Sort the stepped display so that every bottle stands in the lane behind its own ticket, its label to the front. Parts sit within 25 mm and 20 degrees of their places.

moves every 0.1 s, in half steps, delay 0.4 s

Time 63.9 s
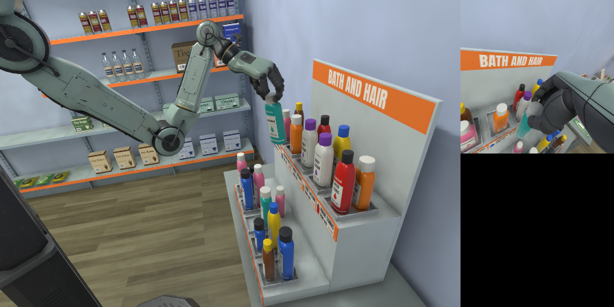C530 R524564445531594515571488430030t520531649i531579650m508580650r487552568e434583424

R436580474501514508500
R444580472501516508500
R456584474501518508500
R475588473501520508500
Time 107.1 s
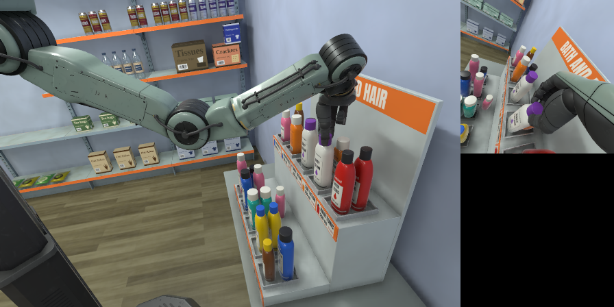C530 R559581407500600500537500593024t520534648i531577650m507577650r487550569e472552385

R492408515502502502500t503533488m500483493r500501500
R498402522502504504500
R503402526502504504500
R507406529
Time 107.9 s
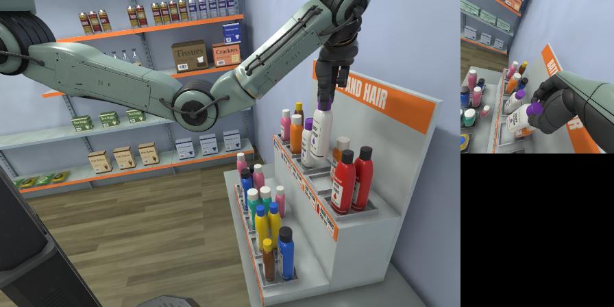C530 R559550412498600501540500592024t520534648i532577650m508577650r486552567e480536387

R541504534501500492500
R532528537499498492500
R520546538501498492500
R506568539t503532489i497484495m499483493
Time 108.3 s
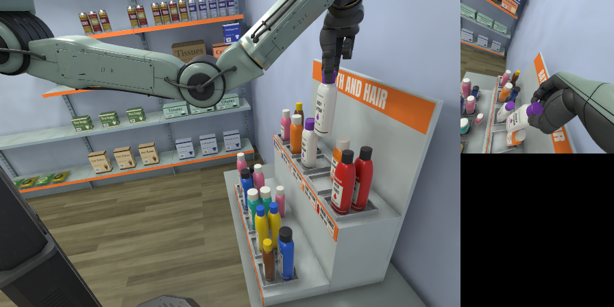C530 R564538419501600501540499592024t520534648i532577650m508577650r486552567e484526391

R496578538500498498500
R493572531
R494556523500498500500
R495538512
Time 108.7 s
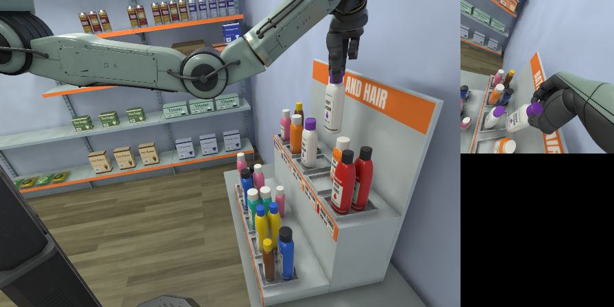C530 R571546427505600502539497592024t520534648i532577650m508577650r486552567e483529396

R495520506t503531489m500484493
R496508502
R498500502500498500500t503530489
hold
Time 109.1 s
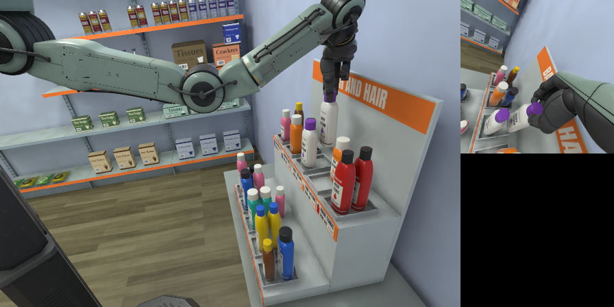C530 R570561434505600501538497593024t520534648i531577650m508577650r486552567e480537399

hold
R498504502500500502500
R498512504
R497528506500500502500
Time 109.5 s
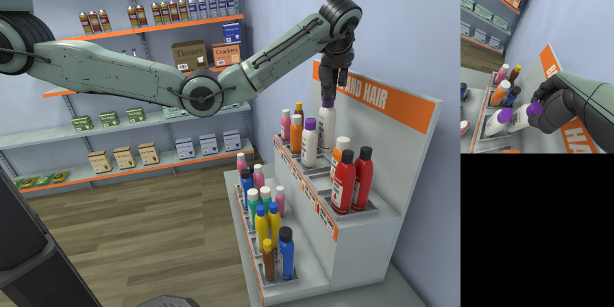C530 R569563434505600501537497593024t520534648i532577650m509577650r486552567e480537399

R495542508500500504500
R495548506
R498546504
R498538500
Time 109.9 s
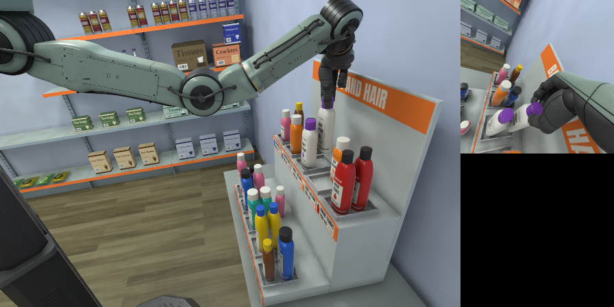C530 R569565435503600501537498593024t520534648i532577650m509577650r486552567e480538399

R498530500
R498522500
R498514500
R500506500
